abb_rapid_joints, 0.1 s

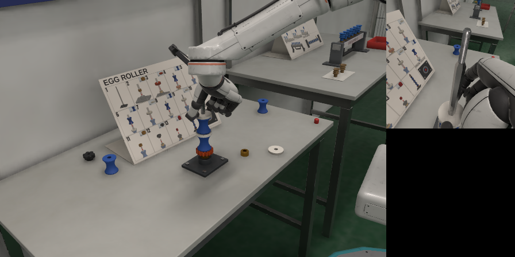R joints -34 25 94 -72 91 133, 646 167 177, 47 -5 -88, -16 -99 -3, 27, tips 23 32 156, 24 97 156, 9 64 89, -15 61 79, -31 60 72. Torso joints 405. Base. Camera 99 982 617, 52 -73 -44, -83 -56 -5
MoveAbsJ [-33.9,24.6,93.6,-71.9,91.3,132.8], vmax, fine, tool0;
g_MoveTo 27.1;
Set_thumb [22.8,32.2,155.7];
Set_index [23.8,97.3,156.3];
Set_middle [9.2,64.1,88.8];
Set_ring [-14.6,60.6,79.4];
Set_little [-31.4,59.6,72.2];
Set_torso [405.1];
Set_base [0.0,0.0,0.0];

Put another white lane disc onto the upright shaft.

MoveAbsJ [-33.8,24.9,93.6,-71.6,91.0,132.8], vmax, fine, tool0;
g_MoveTo 11.7;
Set_thumb [23.4,41.4,153.2];
Set_index [24.3,91.3,156.2];
Set_ring [-14.9,60.9,78.8];
Set_little [-30.5,58.9,72.4];
Set_base [0.2,0.1,0.0];
